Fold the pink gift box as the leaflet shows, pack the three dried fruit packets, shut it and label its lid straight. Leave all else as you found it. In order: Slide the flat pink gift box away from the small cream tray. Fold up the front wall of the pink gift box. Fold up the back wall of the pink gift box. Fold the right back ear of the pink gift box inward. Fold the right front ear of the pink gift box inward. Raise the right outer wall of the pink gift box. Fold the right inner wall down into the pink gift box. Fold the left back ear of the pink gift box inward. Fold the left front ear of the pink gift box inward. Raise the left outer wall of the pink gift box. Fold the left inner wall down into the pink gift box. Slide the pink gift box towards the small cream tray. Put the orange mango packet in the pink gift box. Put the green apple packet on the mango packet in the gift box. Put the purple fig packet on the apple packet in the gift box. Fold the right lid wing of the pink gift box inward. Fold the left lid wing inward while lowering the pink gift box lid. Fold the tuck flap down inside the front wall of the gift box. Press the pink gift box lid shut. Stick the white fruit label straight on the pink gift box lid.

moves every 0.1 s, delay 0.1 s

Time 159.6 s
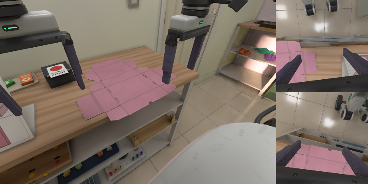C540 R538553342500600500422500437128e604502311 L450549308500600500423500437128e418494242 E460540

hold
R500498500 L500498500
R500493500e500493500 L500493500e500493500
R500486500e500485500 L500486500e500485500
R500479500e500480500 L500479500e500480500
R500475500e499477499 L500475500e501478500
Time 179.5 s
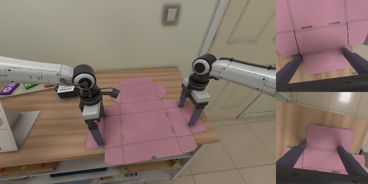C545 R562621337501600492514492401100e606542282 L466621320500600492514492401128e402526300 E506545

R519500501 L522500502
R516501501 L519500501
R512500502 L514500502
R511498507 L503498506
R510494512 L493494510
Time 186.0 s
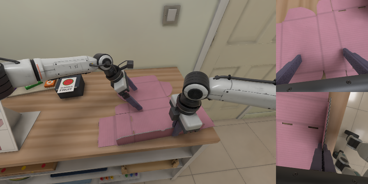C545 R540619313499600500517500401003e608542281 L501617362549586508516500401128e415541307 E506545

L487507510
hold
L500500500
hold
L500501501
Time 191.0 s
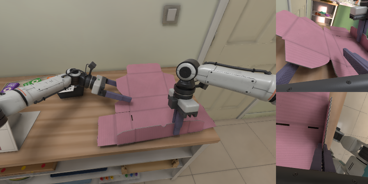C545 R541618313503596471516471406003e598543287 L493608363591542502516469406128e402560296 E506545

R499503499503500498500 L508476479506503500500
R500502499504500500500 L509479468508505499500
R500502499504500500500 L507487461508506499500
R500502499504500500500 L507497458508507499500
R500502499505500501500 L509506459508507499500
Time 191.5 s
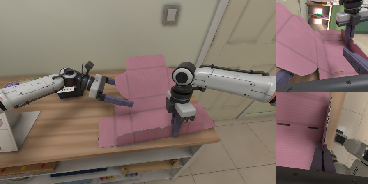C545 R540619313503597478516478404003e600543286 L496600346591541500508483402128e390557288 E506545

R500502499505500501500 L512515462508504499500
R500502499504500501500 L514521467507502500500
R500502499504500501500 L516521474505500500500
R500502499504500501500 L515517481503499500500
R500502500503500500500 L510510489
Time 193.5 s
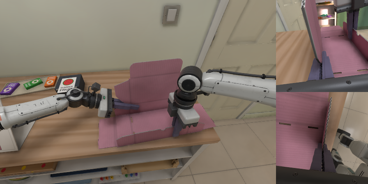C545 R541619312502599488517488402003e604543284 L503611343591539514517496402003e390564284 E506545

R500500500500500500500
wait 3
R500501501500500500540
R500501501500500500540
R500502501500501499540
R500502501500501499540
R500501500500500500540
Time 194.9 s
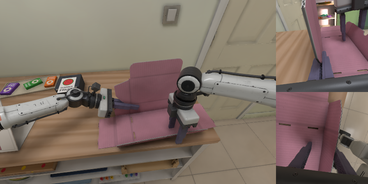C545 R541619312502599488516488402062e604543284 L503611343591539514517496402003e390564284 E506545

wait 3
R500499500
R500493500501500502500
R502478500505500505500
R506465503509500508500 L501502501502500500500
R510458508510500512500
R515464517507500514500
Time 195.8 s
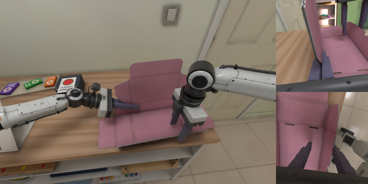C545 R542610313496600496517497401062e611539279 L503611343591539514517497401003e390564284 E506545

R523480530501500515500 L501502501501501500500
R527495539496500516500 L501502501502501500500
R529501543494500516500
R528501542494499514500e494505506
R526502541496499513500 L500502501502500500500
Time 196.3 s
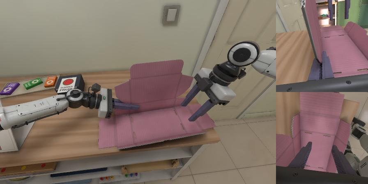C545 R556600331465594496516502401062e619540271 L503611343591539515517498401003e389564284 E506545

R523504541497500512500
R517511538497500510500
R510518534498500507500 L500502501501500500500
R497530519500500503500
R487537501 L500502501502500500500
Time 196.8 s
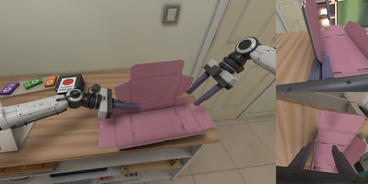C545 R565605350447584491517500401062e606546282 L503610342591539516517500401003e389563283 E506545

R492529484503500497500
R503513472506500496500e537502468
R505505467509501494500e542494462
R496504466510501491500
R484504468510501490500
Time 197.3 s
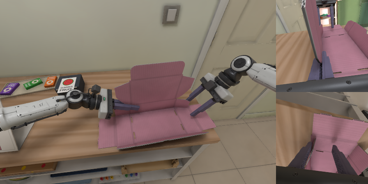C545 R563616339454589500516509402062e621548267 L503611342591539515516502401003e389564283 E506545

R474503475511501489500
R468502485511502489500
R467501495511502489500
R470501503510502489500
R475501509508503491500
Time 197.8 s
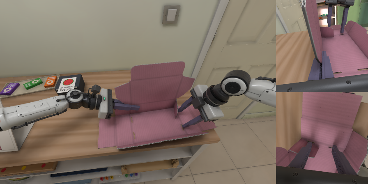C545 R549617331475594521516526405062e621547268 L504611342591539515516502401003e389564283 E506545

R480501512507502494500
R486500512505501496500
R492494508501501498500
R498480500497500499500
R503467491493500498500e499479505
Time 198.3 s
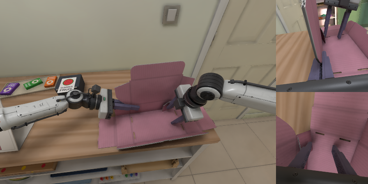C545 R541616335484594529515531406062e614546275 L504611342591539516516501401003e389564283 E506545

R507462483491500498500e502475502
R511466475490500497500
R518480466489500496500
R524493459489500495500
R526499456489500495500
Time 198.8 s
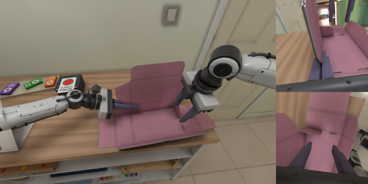C545 R546600324489598515517517403062e617537274 L504611342591539516516501401003e389564283 E506545

R527501456489500495500
R527501457489500494500
R526503457489500494500
R525509460490500495500
R521518468492500496500
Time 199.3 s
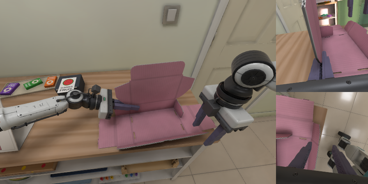C545 R561601298499600494517494402062e626536262 L504611342591539516516501401003e389564283 E506545

R514529483495500498500e506506490
R508535501499500499500e501509497
R506534519504500500500
R505526532508500502500
R505515539508501504500
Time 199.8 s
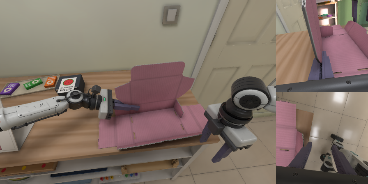C545 R567616295502600491517491402062e627541259 L504611342591539516516502401003e389564283 E506545

R500509540506501504500
R490509533
R481509521 L500503503
R474507508500501497500
R467508503
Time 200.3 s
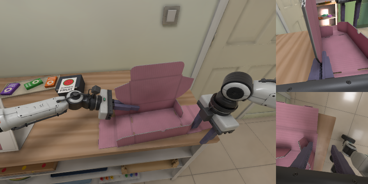C544 R563618313498600500516501401058e622543267 L502611344591539517517503402003e388564283 E506545

R462507498498498503500e483503520
R457508495497496508500 L509503497
R457508490497494509500 L512502496
R460508486497493509500 L514501495
R467507484496493508500
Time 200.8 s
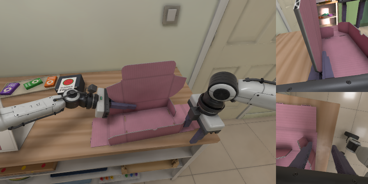C545 R550617311493600503512503401062e618544271 L501611344591539516516502401003e389564283 E506545

R490500495498497504500
R498486516502498504500
R502477531504499504500
R503471529504499503500
R508467518503499505500
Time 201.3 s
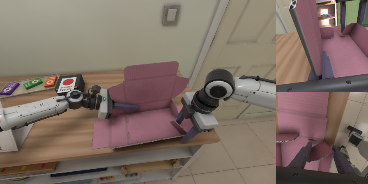C545 R546614315487599503516505401062e618544272 L503611343591538516517502401003e389564283 E506545

R520464508498499509500
R533470502494499513500
R544485502492500516500
R550502503492500517500
R552511504493500517500e514508474
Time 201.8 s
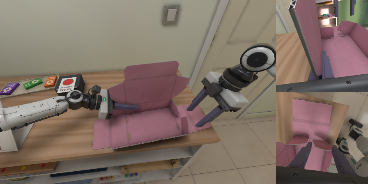C545 R562599320465594496516502401062e628541258 L504611343591539516517501401003e389564283 E506545

R551516505495499517500e508508483
R551519505497499517500e503511492
R548519505497500516500e497514501
R544517505498500515500e492514511
R537515505498500512500
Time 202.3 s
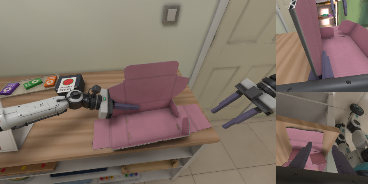C545 R589608322437577489517500401062e628548256 L503611343591539516517501401003e389564283 E506545

R523510503499500507500
hold
hold
hold
R495508500499500500540 L499497500501501497500
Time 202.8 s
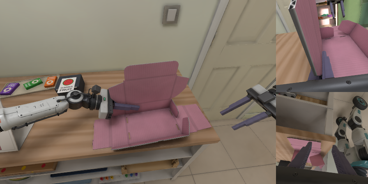C545 R598611323430570488517500401062e626550259 L504611343591539516517501401003e389564283 E506545

R490514499499500501540 L497493499502501494500
R487517499500499502540 L496492499502500492500
R489515499500499502540 L496492499502500492500
R493510500500500501540 L498495500
R498503500500500501521 L500498500501500498500
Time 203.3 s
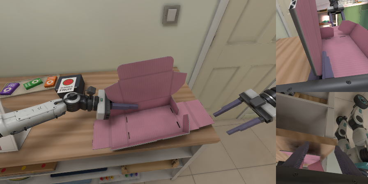C545 R593618322428568487518500402099e624554260 L502608342594529517517501401003e388569279 E506545

R500500500
hold
hold
hold
R490500498
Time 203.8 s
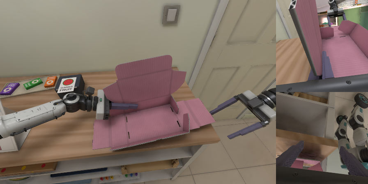C545 R592619322428568487518500402110e624554260 L502608342594528517517501401003e388569279 E506545

R480500496
R475501495
R474500495500501500500e506498492
R467500492499502500500e507497491 L502504501500500503500
R460499489498503499500e507498489 L503507501499500506500
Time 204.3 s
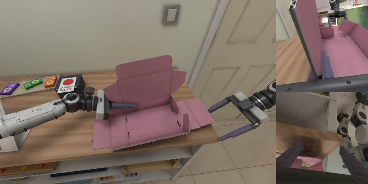C545 R579619320428568488516499401110e627553255 L502609342594531516517501401003e388568279 E506545

R453497486498504499500e507498488 L505507501499500507500
R452495485498506497500e507495489 L506505501500500505500
R452489483500506493500
R458485485502506487500 L507505499500497501500
R471482491504508483500
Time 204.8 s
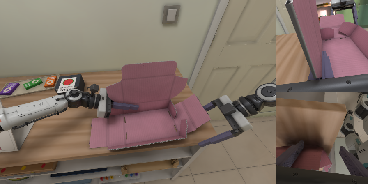C545 R559615314434575497503498400110e631550248 L503611343592537514514500401003e389565283 E506545

R479485497504508482500
R484489512505506486500 L501502502
R488494526508503491500
R491497530510501493500
R492496528512501494500
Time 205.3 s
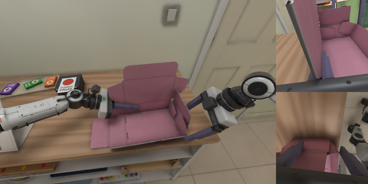C545 R549609319457590513492510401110e629545254 L503611343591538515516501401003e390565283 E506545

R494491517513498497500
R495487506513493499500
R491489500512485497500
R485494498509478494500e495495510
R482501497504476492500
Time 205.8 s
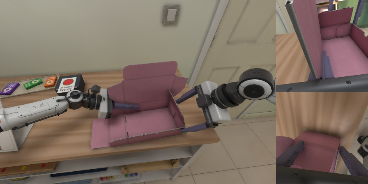C545 R545604325461588527508532406110e628544257 L503611343591538516517502401003e389565283 E506545

R482506496499477491500
R485514496493483488500
R490521498490491485500
R495526499490497484500
R500528500492500485500
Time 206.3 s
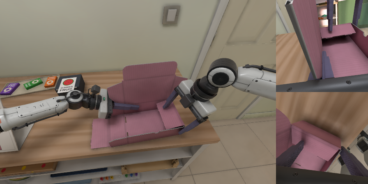C545 R538611324479598507542515410110e614543276 L503611343591538516517502401003e389565283 E506545

R504525500496501486500
R507520500499499488500
R510512497502490491500
R515505495503478493500e504494498
R518501496504469495500e511492493
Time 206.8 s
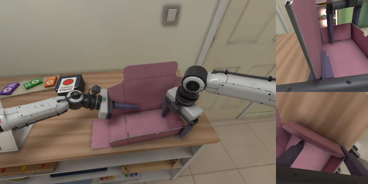C545 R542620323498600505558505419110e608543281 L504611343591538516517502401003e389565283 E506545

R519500498505464497500e516494488
R518500501505461498500e516495487
R515500505505460497500e513495489
R511500509505460496500e507494494
R508500510505462495500e505495496
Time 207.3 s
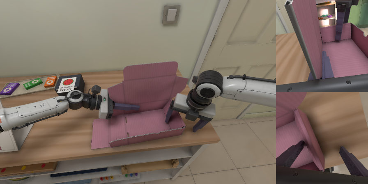C545 R550619324497599513598506479110e615539275 L504611343591538516517501401003e389565283 E506545

R505500511504467495500
R502500510503474496500
R501500506502485498500
hold
R501501500500500499500
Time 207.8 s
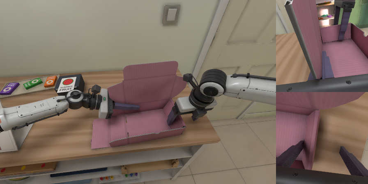C545 R552619328496598517598501518110e615538275 L504611343591538516517501401003e389564283 E506545

hold
hold
R499501500500500500460
R497501499500500500460
R493500499500500500460
R490500498500500500460
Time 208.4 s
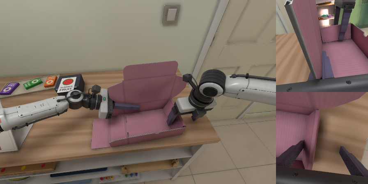C545 R551619328497598517598500517105e615538275 L504611343591538516517501401003e389565283 E506545

R489500498500500499460
R490499498500500499460
R496500499500500499460
R503500500500500499471
hold
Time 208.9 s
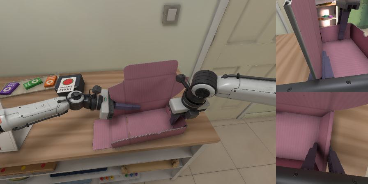C545 R545619327495598517598502518026e612539278 L504611343591537517518501402003e389565283 E506545

hold
R500500500500500500500
hold
hold
hold
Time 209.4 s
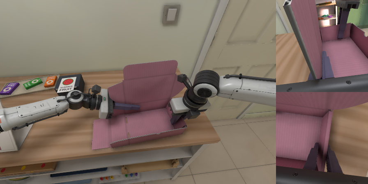C545 R545619327494598517598503517021e613539277 L504611343591538516517501402003e389565283 E506545

hold
R501500500500500498510
R503500500500500497500
R504500500500500497500
hold
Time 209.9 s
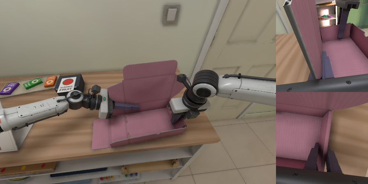C545 R545619327495598517598502517019e612539278 L504611343591538516517501402003e389565283 E506545

hold
hold
hold
hold
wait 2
R498501499500500499500
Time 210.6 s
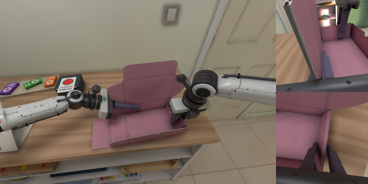C545 R546619327497598517598500517031e612539278 L504611343591538516517501402003e389564283 E506545

R494501498500500498500
R496501498500500498500
R503499500
R510496502
R513493503
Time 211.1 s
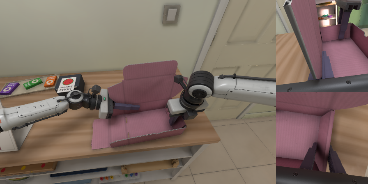C545 R545619326499599517599498517031e611538279 L504611343591538516517501401003e389564283 E506545

R512492502
R511492502
R507498501
R501508500
R498512499
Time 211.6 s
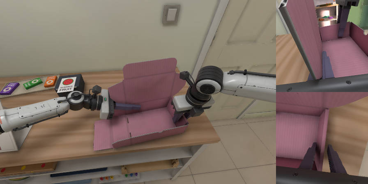C545 R548616327497598517598500517033e613538277 L505611343591537517518501402003e389565283 E506545

hold
hold
R502502500
hold
R501503500500500498468
R499504500
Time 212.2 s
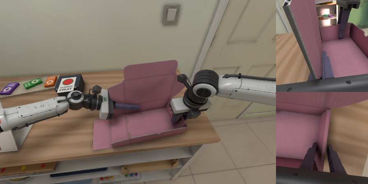C545 R547618327498598517598499517032e612539278 L504611343591538517518501402003e389564283 E506545

R498504500
R499502500
R501500501500500500500
hold
hold
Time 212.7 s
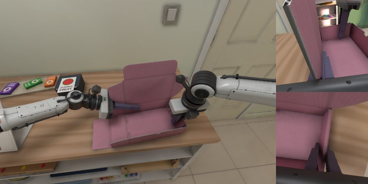C545 R546619327497599517598500518015e612539278 L504611343591538517518501402003e389564283 E506545

hold
hold
hold
hold
R500505500
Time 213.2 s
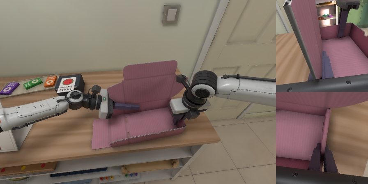C545 R546619327498599517598499518009e612539278 L504611343591538517518501402003e389564283 E506545

R501510500
R501517500
R501524500
R502524499
hold
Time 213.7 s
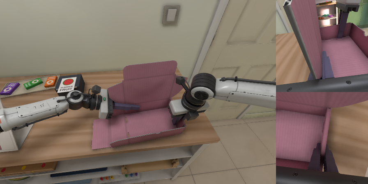C545 R546621328497598518598500518009e612541279 L504611344591538517518502402003e389565284 E506545

R502512498
R502504498
R501502499
R501502499
hold
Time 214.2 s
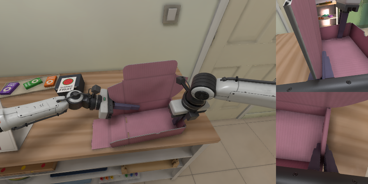C545 R546621327497598518598500517009e612540278 L504611343591538517518501402003e389564283 E506545

hold
R501502499499500498510
R501502499499500498506
hold
hold
hold
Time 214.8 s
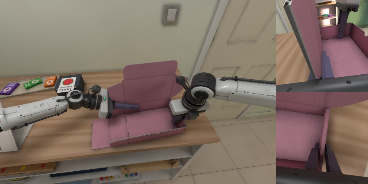C545 R547621327499598517598498517018e612540278 L504611343591539517518501402003e389564283 E506545

hold
R500500499
R500497499
R499495499
hold
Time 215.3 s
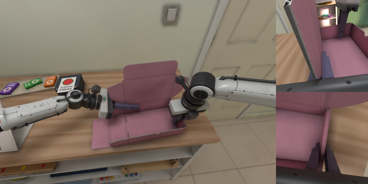C545 R546620327499599517598498517015e611540279 L504611343591538516517501401003e389564283 E506545

hold
hold
R499499500500500500485
R498498500
R499498501
hold
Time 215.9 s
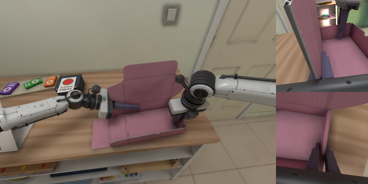C545 R546619327499599517598498517015e611539279 L504611343591538516517501401003e389564283 E506545

hold
R500500500
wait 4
R500504500
R500509500
R501517500e497504502
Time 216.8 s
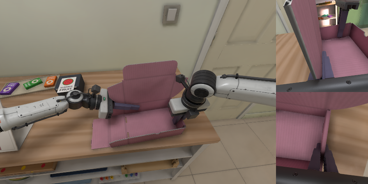C545 R546619327498599517598499518009e611539279 L504611343591538516517501401003e389564283 E506545

R501524500
R502524499
hold
R502511498
R501502498
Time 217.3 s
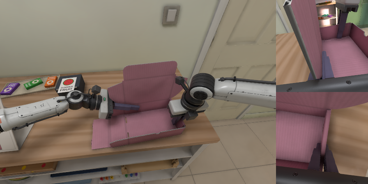C545 R546621328497598518598500518009e611540279 L504611343591538517517501402003e390565284 E506545

R501500498
R501500498
hold
hold
L500500500501500501540
L499500500501500501540
